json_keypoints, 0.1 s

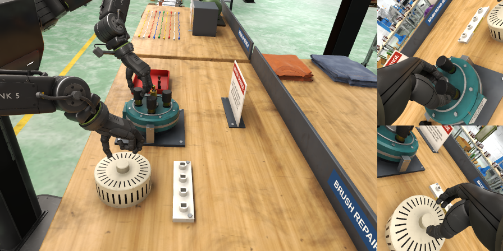R 507 -172 999, 0 0 -100, 82 58 0, 46, tips 12 10 104, 20 68 105, 6 69 105, -9 33 56, -18 32 50. L 452 102 1016, -2 0 -100, -99 16 2, 22, tips 12 -21 105, 20 -56 105, 4 -55 105, -8 -36 47, -18 -35 42. Base. Camera 731 -655 1435, -12 82 -56, 98 19 7
{"right": {"points": [507.4, -171.7, 1118.7, 480.1, -190.5, 998.8, 533.5, -152.6, 998.6], "thumb": [12.3, 10.4, 104.3], "index": [20.3, 68.1, 105.3], "middle": [5.7, 68.9, 104.7], "ring": [-8.5, 33.4, 55.6], "little": [-18.2, 32.4, 49.5]}, "left": {"points": [454.4, 101.6, 1136.1, 431.5, 105.5, 1016.5, 473.2, 98.8, 1015.7], "thumb": [12.2, -21.0, 104.5], "index": [19.7, -56.1, 105.5], "middle": [4.1, -55.5, 104.7], "ring": [-8.2, -36.0, 47.0], "little": [-18.3, -34.9, 42.3]}, "base": [0.0, 0.0, 0.000]}

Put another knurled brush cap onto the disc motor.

{"right": {"points": [506.7, -172.6, 1118.9, 479.5, -191.4, 999.0, 532.9, -153.5, 998.8], "thumb": [12.3, 10.3, 104.3], "index": [20.3, 68.3, 105.3], "middle": [5.7, 69.0, 104.7], "ring": [-8.6, 33.3, 55.6], "little": [-18.0, 32.4, 49.3]}, "left": {"points": [452.4, 103.2, 1135.5, 441.5, 113.2, 1015.7, 461.0, 94.5, 1015.4], "thumb": [15.7, -48.7, 94.4], "index": [17.9, -39.7, 100.7], "middle": [4.4, -44.1, 100.0], "ring": [-8.3, -36.1, 46.8], "little": [-17.8, -34.2, 42.9]}, "base": [-0.2, -0.1, 0.000]}
